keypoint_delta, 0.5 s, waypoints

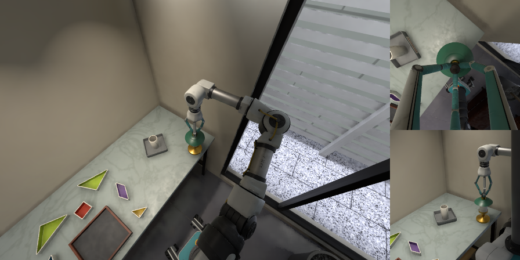R -3 759 527, 0 100 -1, 85 0 -52, 21, tips 0 -17 198, 15 9 199, -14 9 199. Base. Camera 974, 0 81 58, 100 0 0

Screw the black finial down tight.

R500500500542499505458499497t500514495i481488492m517486492 B500500500
